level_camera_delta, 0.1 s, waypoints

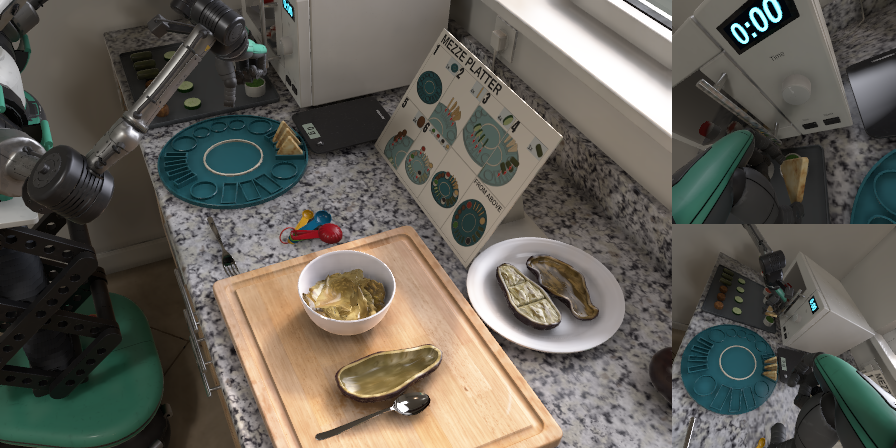R -178 683 1087, 0 100 0, 12 0 99, 29, tips 16 16 107, 16 78 108, 6 43 75, -10 41 66, -21 39 59. L -231 866 1504, 3 100 -5, -66 -2 -76, 33, tips 15 -15 124, 15 -82 125, 6 -45 62, -10 -43 56, -22 -42 51. Base. Camera 973, 0 67 74, 100 0 0

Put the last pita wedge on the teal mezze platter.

R500499500500500500499t500501500m500500500r500500499l500500500 L555510423477507475485t501489499i500512499m500501501r500500500l500500500 B500500500
